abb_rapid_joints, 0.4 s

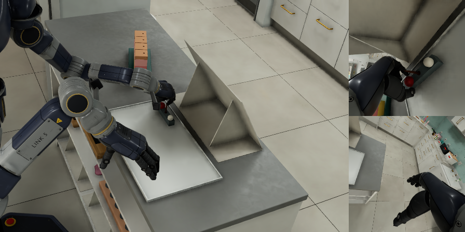R joints 71 90 -47 96 80 -98 20, 468 -364 361, 0 0 -100, 100 0 0, 96, tips 15 -12 123, 21 106 124, 4 106 125, -13 107 122, -28 104 102. L joints 38 40 -62 84 -8 -90 41, 558 306 37, -11 36 -93, -90 -43 -6, 23, tips 15 -20 125, 15 -73 125, 6 -43 75, -10 -40 66, -22 -39 60. Torso joints 612. Base. Camera 505 -1142 1151, 6 78 -63, 100 0 9
T_ROB_R: MoveAbsJ [71.1,89.9,-47.3,96.4,79.5,-98.3,20.2], vmax, fine, tool0;
T_ROB_R: g_MoveTo 96.0;
T_ROB_R: Set_thumb [14.9,-12.0,123.1];
T_ROB_R: Set_index [21.1,105.6,124.2];
T_ROB_R: Set_middle [3.9,106.3,125.3];
T_ROB_R: Set_ring [-12.5,106.7,121.6];
T_ROB_R: Set_little [-28.1,104.4,102.2];
T_ROB_L: MoveAbsJ [37.6,40.1,-62.3,84.2,-8.0,-89.8,40.5], vmax, fine, tool0;
T_ROB_L: g_MoveTo 22.7;
T_ROB_L: Set_thumb [15.1,-20.5,124.5];
T_ROB_L: Set_index [15.0,-73.2,125.4];
T_ROB_L: Set_middle [6.0,-43.2,74.6];
T_ROB_L: Set_ring [-10.0,-40.1,66.1];
T_ROB_L: Set_little [-21.6,-39.3,59.6];
Set_torso [612.0];
Set_base [0.0,0.0,0.0];

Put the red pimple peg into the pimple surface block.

T_ROB_L: g_MoveTo 13.4;
T_ROB_L: Set_thumb [15.1,-27.5,124.6];
T_ROB_L: Set_index [15.0,-68.2,125.4];
T_ROB_L: Set_middle [6.0,-43.2,74.7];
T_ROB_L: Set_ring [-10.0,-40.0,66.6];
T_ROB_L: Set_little [-21.8,-39.3,59.7];
Set_base [-0.2,0.0,0.0];
